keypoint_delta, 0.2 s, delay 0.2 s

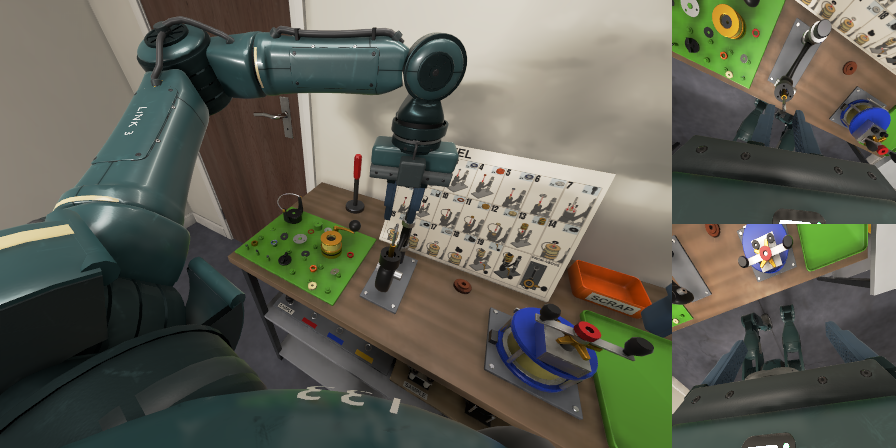R 296 166 52, 0 100 0, 80 0 -60, 110. L 109 242 316, 0 100 0, 96 0 -26, 27. Base. Head 37 40. Camera 483, 0 64 77, 100 0 0

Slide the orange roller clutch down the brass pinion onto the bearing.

R500500500 L442510524500500487502500514 E499500
